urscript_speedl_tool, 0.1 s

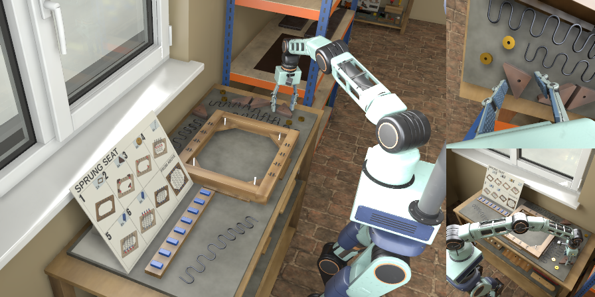R 313 1022 1670, 0 100 1, -98 0 -20, 72. Base. Camera 1070, 3 60 80, 100 -5 0

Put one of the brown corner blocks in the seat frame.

speedl(in_tool([0.000, 0.000, 0.000, 0.00, 0.00, 0.00]), a=5)
rq_move(167)
set_base([0.000, 0.000, 0.00])
